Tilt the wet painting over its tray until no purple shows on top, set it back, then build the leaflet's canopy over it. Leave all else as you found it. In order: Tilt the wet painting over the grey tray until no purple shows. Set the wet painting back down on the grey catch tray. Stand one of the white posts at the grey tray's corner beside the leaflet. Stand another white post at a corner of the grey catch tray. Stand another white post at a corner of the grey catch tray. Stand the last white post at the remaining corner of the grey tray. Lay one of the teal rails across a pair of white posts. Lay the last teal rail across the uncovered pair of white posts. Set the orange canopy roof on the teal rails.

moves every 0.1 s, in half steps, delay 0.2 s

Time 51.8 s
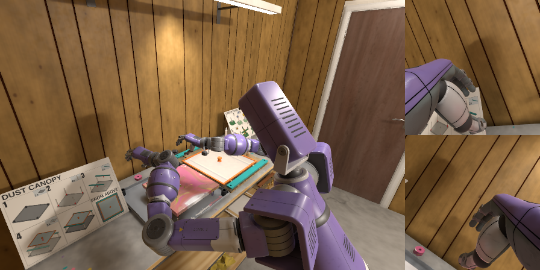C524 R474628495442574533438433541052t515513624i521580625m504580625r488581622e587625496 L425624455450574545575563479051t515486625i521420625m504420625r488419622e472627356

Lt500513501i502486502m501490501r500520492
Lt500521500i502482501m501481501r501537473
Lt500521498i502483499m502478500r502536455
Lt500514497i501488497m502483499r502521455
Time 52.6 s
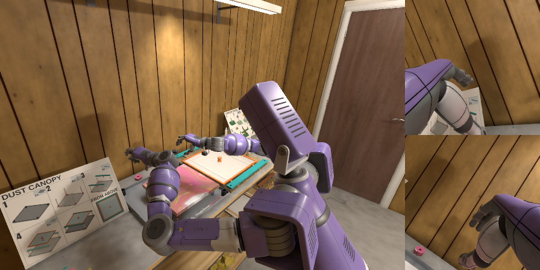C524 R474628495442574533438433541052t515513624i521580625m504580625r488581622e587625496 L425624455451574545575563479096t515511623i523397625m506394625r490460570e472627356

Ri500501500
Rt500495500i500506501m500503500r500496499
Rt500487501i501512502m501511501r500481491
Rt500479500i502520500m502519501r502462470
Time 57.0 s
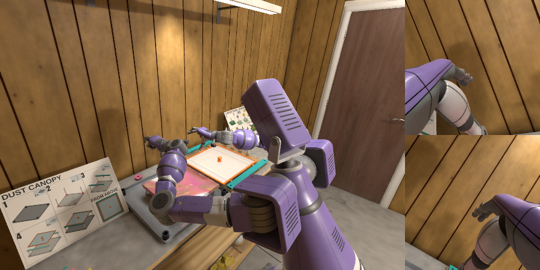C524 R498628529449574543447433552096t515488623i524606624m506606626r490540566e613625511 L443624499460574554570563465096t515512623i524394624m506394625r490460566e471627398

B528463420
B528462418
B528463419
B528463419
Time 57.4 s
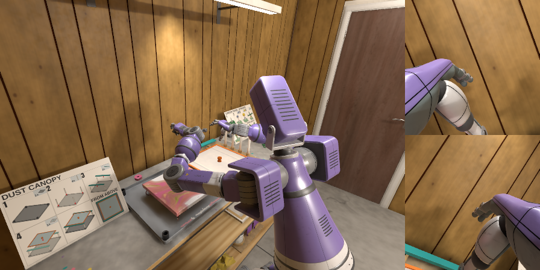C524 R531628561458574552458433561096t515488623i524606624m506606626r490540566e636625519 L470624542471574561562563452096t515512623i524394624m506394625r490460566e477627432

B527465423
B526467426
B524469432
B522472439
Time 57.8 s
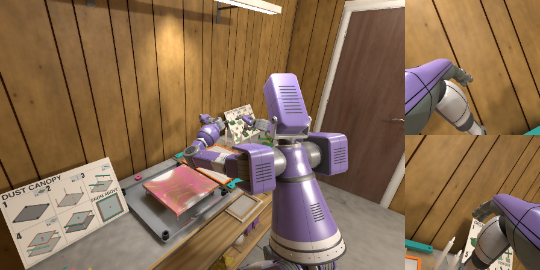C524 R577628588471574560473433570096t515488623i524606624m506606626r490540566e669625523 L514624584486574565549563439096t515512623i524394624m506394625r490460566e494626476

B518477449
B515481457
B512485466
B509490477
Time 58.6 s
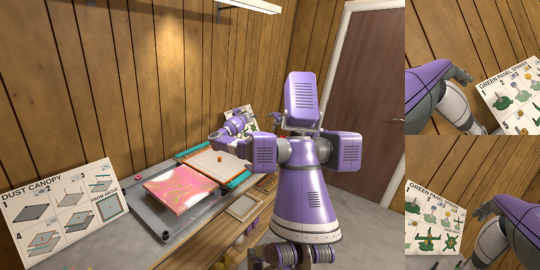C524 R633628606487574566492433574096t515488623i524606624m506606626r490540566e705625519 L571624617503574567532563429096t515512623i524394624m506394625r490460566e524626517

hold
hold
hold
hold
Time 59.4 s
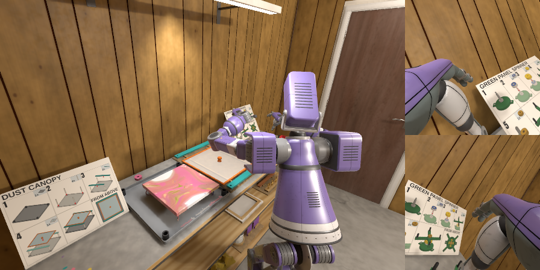C524 R632628605488574566492433574096t515488623i524606624m506606626r490540566e705625519 L570624617503574567532563429096t515512623i524394624m506394625r490460566e524627517

R449510486476478487500m500489500 L491514504475516507500t500489501i500514501m500512500
R437514483470474483500t500510500i500490500m500489500 L489518505469520510500t500488500i500512500m500512500
R432516481467470482500t500510500i500489500m500488500 L490522507465522510500t500488500i500511500m500512500
R427516481467466482500t500514500i500487500m500488500e455458532 L488524508463524511500t500487500i500511500m500512500
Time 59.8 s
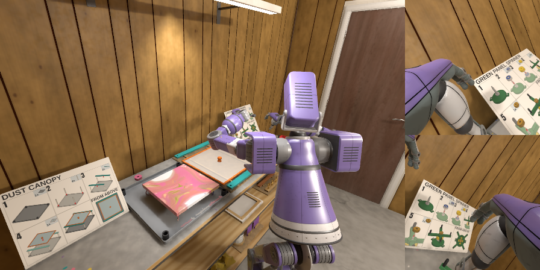C524 R626629603486581557481442579075t515503624i524591625m506596625r490540566e703622521 L569626617505581558525555420083t515502624i524405626m506404625r490460566e523624517

R427516481467466482500t500513500i500489500m500488500 L490522507463524511500t500486500i500511500m500512500
R424516480465468481500i500495500m500488500 L490524507463524511500t500488500i500511500m500512500
R424516480465468481500t500502500i500495500m500495500 L492524506463524511500t500497500i500501500m500502500
R427516481467468482500t500501500m500495500 L492526506465524510500t501486498i499507499m500507498r500499498
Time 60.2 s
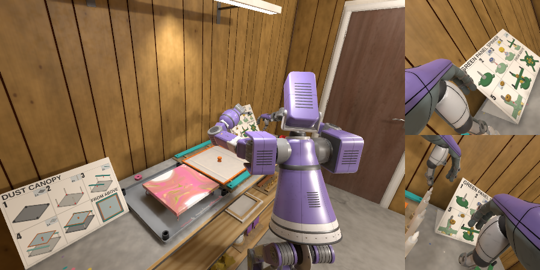C524 R609634597488595529452469582046t515518624i524577625m506581625r490540566e689612530 L567632618506595531504530405050t515486624i524421626m506420625r490460566e525616520

R437524483473472484500t500503499m500498499 L494528505469520510500t500499500i500503500m500503500r500499500
R447530485477476489500t501513497i499493498m500493498r500500498 L495532503476516509500t500498500i500503500m500502500r499500500
R464532490485484492500t500502500i500498500m500499500r500499500 L496534502483512506500t501488498i500508499m500508499r500500499
R480528496491492495500t500497501i500501500m500500501r500500501 L498530501t500501500i501500500m501500500r500501500
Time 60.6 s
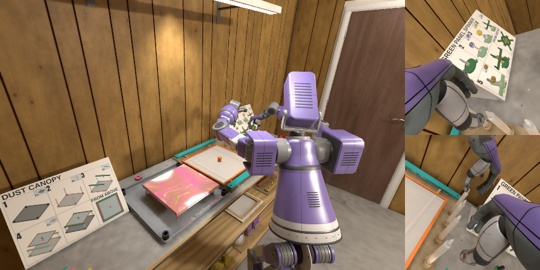C524 R596638593496600508435492575039t515520624i524573625m506575625r490540566e677609534 L565637618502600508489509401034t516476624i523427625m506427624r490459565e532612524

R495518498r500500501 L498518501496502502500i500499500m500499500
Lt499508501m500496501r500500501
Li500498500
hold
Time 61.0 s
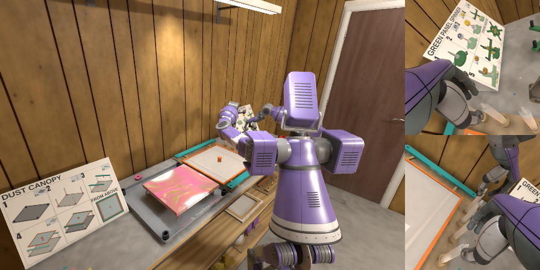C524 R591643591500600500429500570037t515521624i523572625m506574625r490540566e670611535 L564643618500600499483499401034t515477624i524428625m506428625r490460566e536612526

R500502500 L501502502
R503512505 L504514505502498499500
R504526509 L508528507
R503544507 L505544506
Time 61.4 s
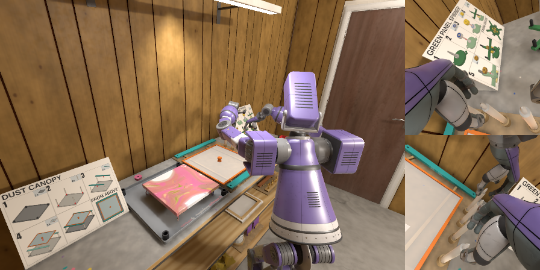C524 R591643591500600500429500570037t515521625i523573625m506574626r490540566e670611535 L565643618500600500483500401037t515479624i524427625m506427625r490460566e537612526

R502554504e507522497 L502554504
R503554501 L498556501
R500546500 L500546500
R500536500 L500536500e496512497
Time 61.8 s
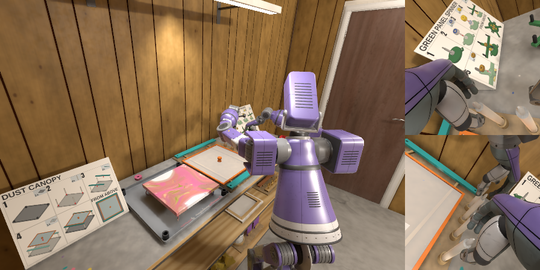C524 R592653593500600500429500570037t515521625i523573625m506574626r490540566e671616535 L566653619500600500484500401037t515479624i524427625m506427625r490460566e537618525

R500524500 L500524500
R500512500 L498510501
hold
L502500499
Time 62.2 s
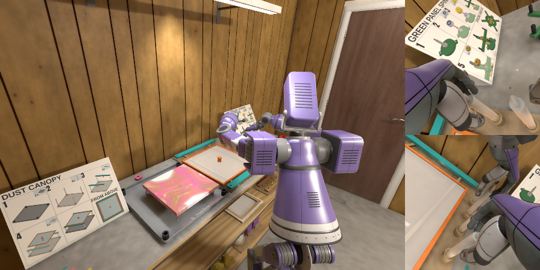C524 R592659593500600500429500570037t515521625i523573625m506574626r490540566e671618534 L565660619500600500484500401037t515479624i524427625m506427625r490460566e537619525

hold
hold
hold
hold
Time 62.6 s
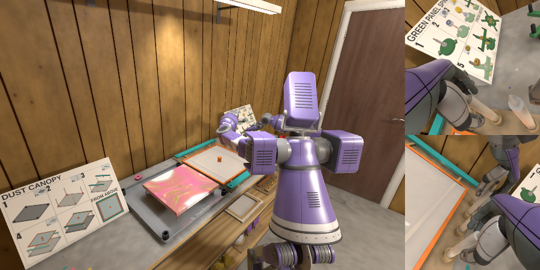C524 R592660593500600500429500570037t515521625i523573625m506574626r490540566e671619534 L566660619500600500484500401037t515479624i524427625m506427625r490460566e537620525

Rt500507500i500496500m500495500 Lt500495500i500505500m500505500
hold
Ri500496500m500495500 Lt500495500m500505500
Rt500505500i500496500m500494500 Lt500496500i500505500m500505500
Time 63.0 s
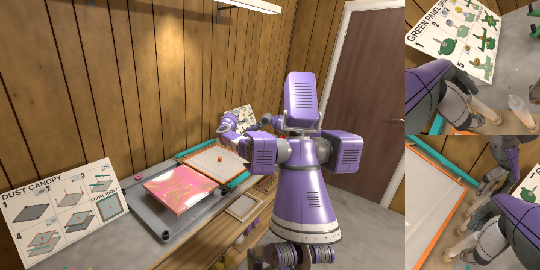C524 R592660593500600500429500570036t515521625i523572625m506573626r490540566e671619534 L566660619500600500484500401036t515479624i524428625m506427625r490460566e537620525

Rt500505500i500496500m500495500 Lt500497500i500505500m500505500
Rt500505500i500496500m500494500 Lt500497500m500505500
Rt500505500i500496500m500494500 Lt500496500i500505500m500505500
Rt500505500i500496500m500494500 Lt500496500i500505500m500505500
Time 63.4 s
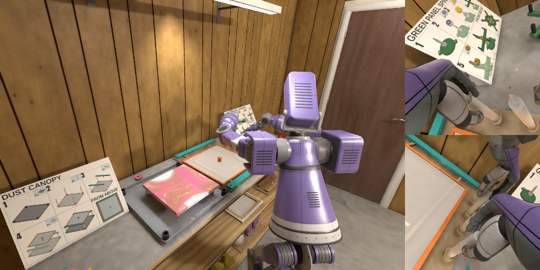C524 R592660593500600500429500570022t515529625i523567625m506565626r490540566e671619534 L566660619500600500484500401023t515473624i524434625m506434625r490460566e537620525

Rt500505499i500496500m500494499 Lt500496500i500505500m500505500
Rt500500499i500496500m500500499 Lt500496500i500505500m500505500
R500500500500498500500i500496500 Lt500501500i500505500m500505500
Ri500496500 Lt500498499i500501499m500501499
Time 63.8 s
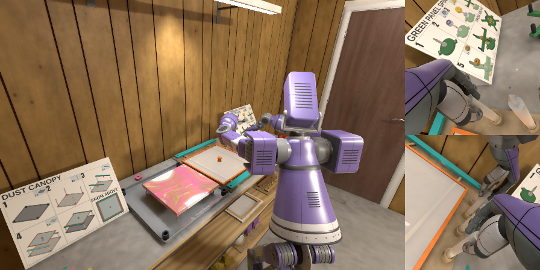C524 R592660593500600500429500570013t515533625i523561625m506561626r490540566e671619534 L566660619500600500484500401013t515469624i524440625m506441626r490460566e537620525

Ri500495500 Lt500493498i499502499m500502498r500500499
Ri500495500 Lt501487497i499502499m500503498r500500497
Rt499500500i500495500 Lt501487497i499504499m500504498
Rt500502500i500499500 Li499506498m500506498r500500497
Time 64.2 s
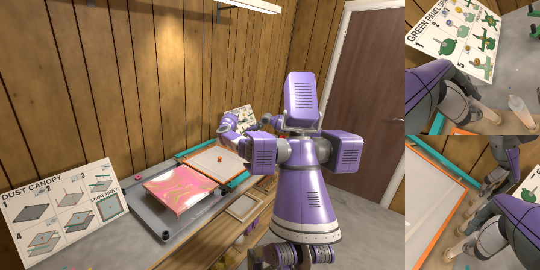C524 R592660593500600500428500570012t515532624i524557626m506562625r490540566e671619534 L566660619500600500484500401012t515469624i524442625m506442625r490460565e537620525

Rt501507498i499499499m500497499r500500498 Lr500500497
Rt501506498r500500497 Li499507498
Rt501506499i500498499 Lr500500497
Rt500506499i500496499m500496499r500500497
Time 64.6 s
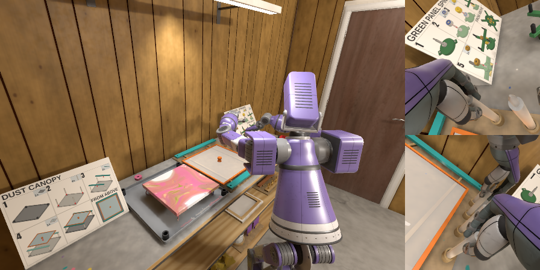C524 R592660593500600500428500570011t515532624i524555626m506561625r490540566e671619534 L566660619500600500484500401010t516467624i524442625m507442625r490460562e537620525

R500492500t500507499r500500497 L500494500m499506497r500499497
R500480500t500507498 L500482500
R499464498t500508498i499496499m500494498r500500497 L497462499
R494448492t500509498 L493446494r500499498
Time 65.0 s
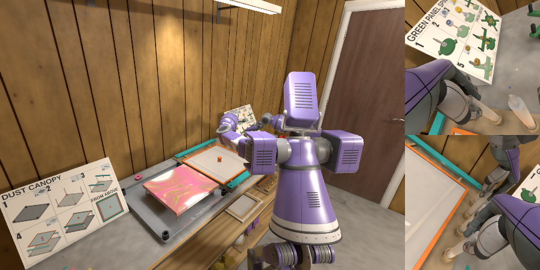C524 R592659593500600500428500570009t515534624i524554625m506561625r490540561e671618534 L566659619500600500484500401010t515467624i524442626m506442625r490459558e537619525

R493436486502502499500r500501497 L488436484503502501500
R498430481503506501500e509460500 L485434472503506501500
R519432480506512504500t501509497r500501498 L487440462505512502500
R550444483511520506500r500501498 L497456455511520504500
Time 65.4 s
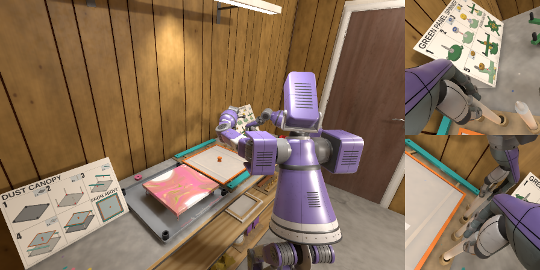C524 R591650591500600500429500570008t515534624i524553625m506561626r490541559e671614535 L565650618500600501483501401010t515467624i524442626m506442625r490458556e534616525

R576456488516528506500t501510496m500493497 L507474448514528507500
R594462493517532508500t501511497i499496498r500501499 L514480445517532508500
R606464494519534507500 L517486443519534507500
R606466494519532507500m500492497r500501500e587494459 L518488445519534507500e449510462
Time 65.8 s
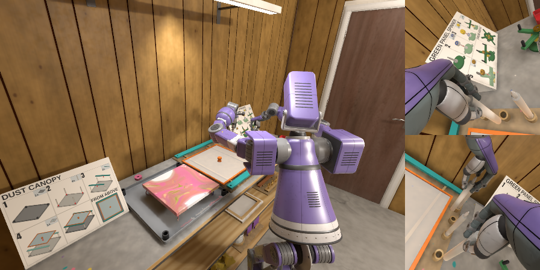C524 R600637588497600509439491579008t516534624i524553625m506561626r490542556e682609532 L563640609497600509470508405010t515467624i524442626m506442625r490458556e523615519

R604466495519532507500e579492456 L516488446519534507500
R604466495519534507500e574496452 L516488446519536507500
R603466493519534507500e566498451 L519488447519536507500
R606468494519534507500e564498448 L518488445519536507500
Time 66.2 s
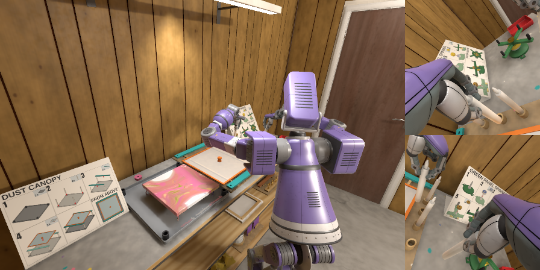C524 R622630588495597524461476589007t516535624i524553625m507561626r490543556e701608524 L567637598495597524447518417010t515467624i524442626m506442625r490458556e512618511

R606470494517534508500 L516490444517534508500
R602466496519534509500 L515486447519534509500
R602468496519534507500 L515488447519534509500
R600468497519534507500 L516488448517534508500
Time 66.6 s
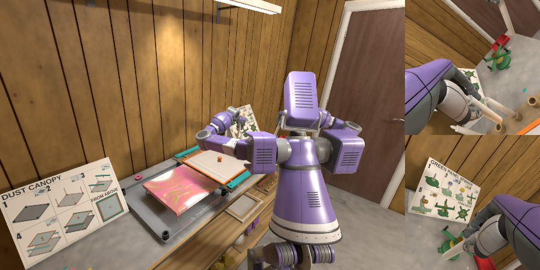C524 R647621587498592540488460591007t516534624i524553625m507561626r490543556e717608510 L571634585498592540425525439010t515467624i524442626m506442625r490458556e503619501

R590470498516530506500 L514490454514530507500
R572478497513524505500e525494464 L512492464512524503500
R546486498508516503500 L507494477508516503500
R518494500 L502498490
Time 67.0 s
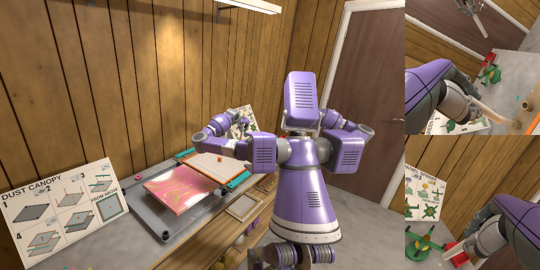C524 R665616587503587550509450586007t516534624i524553625m507561626r490543556e723608503 L574631576503587550413527459010t515467624i524442626m506442625r490458556e500619496

L499500498500502500500
R500500500
Lm500505498r500499500
B499501505
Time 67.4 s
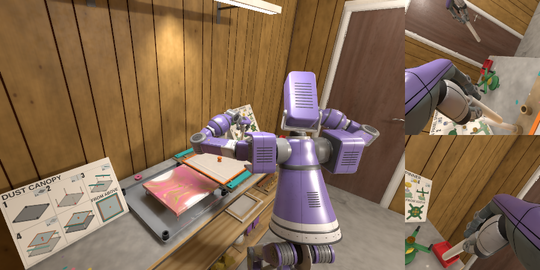C524 R671614587505585553516447584007t516534624i524553625m507561626r490543556e725608500 L575631573506585553410527467010t515467624i524442626m506442625r490458556e498619494

Rt500511496i499497499m499492496 B496505518
B493509536
B490512552
B489514561
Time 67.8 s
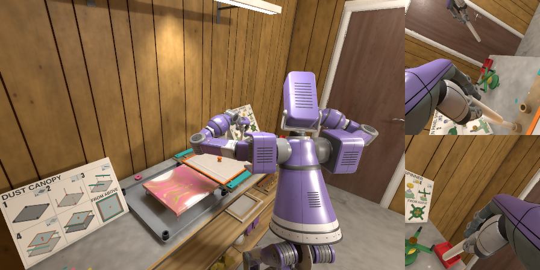C524 R668614588504585553514447584007t516535624i524553625m507561626r490543556e723608501 L572631572505585553410527465010t515467624i524442626m506442625r490457556e496619491

B489514561
B490512553
B492508539
B496504519
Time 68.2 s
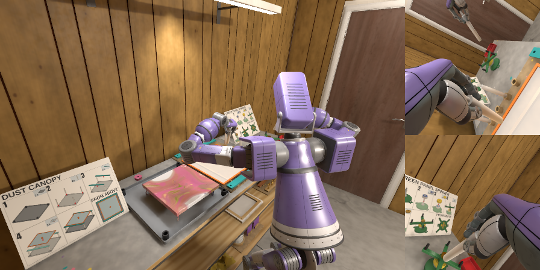C524 R638614590495585553500447585007t516535624i524553625m506561625r490543556e707608514 L546630559496585553417527451010t515467624i524442626m506442625r490457556e485619467

B499503512
B498506522
B496510540
Li498507497 B493514555
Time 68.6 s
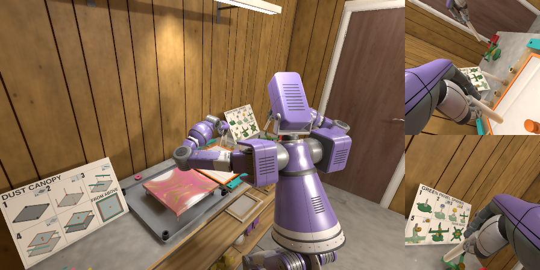C524 R622614589491585552493447585007t516535624i524553625m506561625r490543556e696608520 L533630550492585553422527444010t515467624i524442626m506442625r490457556e479619452

B492517562
B492516560
B494513548
B496508532
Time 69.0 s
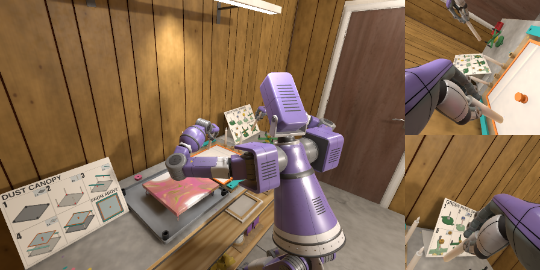C524 R592614585483585550479447582007t516535624i524553625m506561625r490543556e675608529 L510630532483585551432527432010t515467624i524442625m506442625r490457556e473619425

B499504516
R503500501501500502500 B500504514
R502502504 B499508527
B498513545
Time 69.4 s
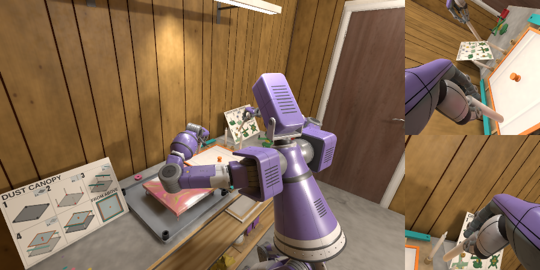C524 R577614581479585548472447580007t516535624i524553625m506561625r490543556e667608532 L500630522479585549438528427010t515467624i524442625m506442625r490457556e472619415

Rt499510497i499497499 B497517558
B497518561
B497517557
B497513545
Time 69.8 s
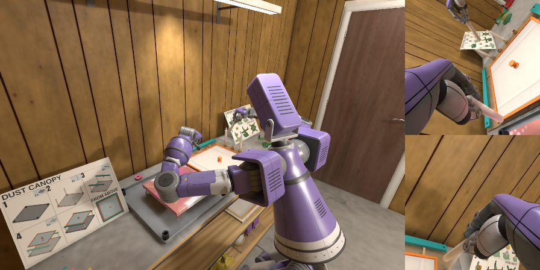C524 R555614575473585546464447577007t516535624i524553625m506561625r490543556e650608536 L485631507474585546447527420010t515467624i524442625m506442625r490457556e470619398

B498507526
B500503514
R504500503 B501504516
B501509532
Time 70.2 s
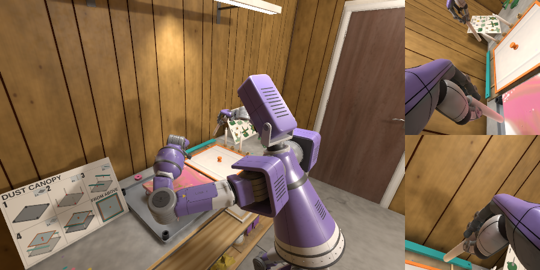C524 R530614563467585542453447571007t516535624i524553625m506561625r490543556e630608538 L471631486468585543458528413010t515467624i524442625m506442625r490457556e470619376

B501515550
B501518560
B501518561
B501516554
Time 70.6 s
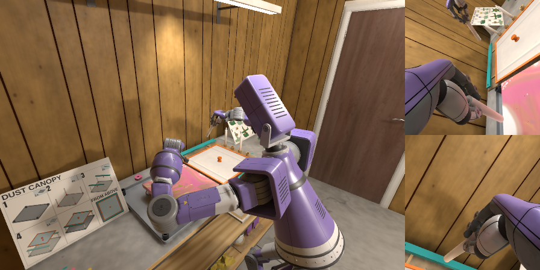C524 R512614553462585538446447565007t516534624i524553625m506561625r490543556e610608538 L461631471463585538468527409010t515467624i524442625m506442625r490457556e473619358

B501512540
B501506521
B501503512
B502505520
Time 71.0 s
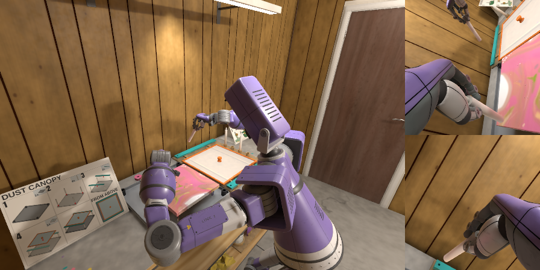C524 R490614537458585533438447558007t516534624i524553625m506561625r490543556e593608537 L451631449459585533480527406010t515467624i524442625m506442625r490457556e476619342

B504511539
B505515553
B506518560
B506517560
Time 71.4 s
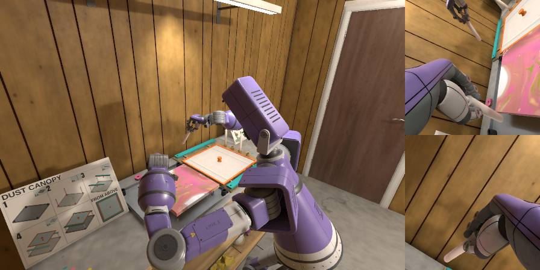C524 R481614530455585529434447554007t516534624i524553625m506561625r490543556e583608535 L447630439456585530486527405010t515467624i524442625m506442625r490457556e479619333

B505514550
B503510535
B501505516
B502503513
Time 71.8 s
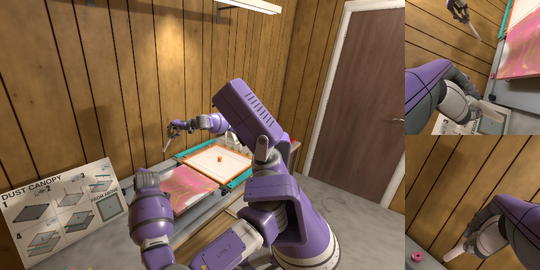C524 R454614503451585521426447541007t516534624i524553625m506561625r490543556e553608527 L437631407452585522504527404010t515467624i524442625m506442625r490457556e490619309

B505505526
B508510545
Rt499510497i500498500m500491496 B509515557
B510516562
